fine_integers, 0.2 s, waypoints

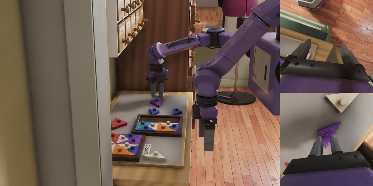R 507 -369 61, 0 0 -100, -95 -32 0, 28. L 390 310 124, 0 0 -100, 0 100 0, 94. Base. Camera 612 1492 666, -1 -95 -31, -100 2 -2
50743,-36911,6072,25530,-18258,49,2755,38985,30963,12445,-6,31404,-2,9400,0,0,0

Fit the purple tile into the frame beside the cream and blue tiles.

50919,-36878,4438,25526,-18235,60,2755,38983,30972,12441,-7,31404,-3,9400,11,0,-1
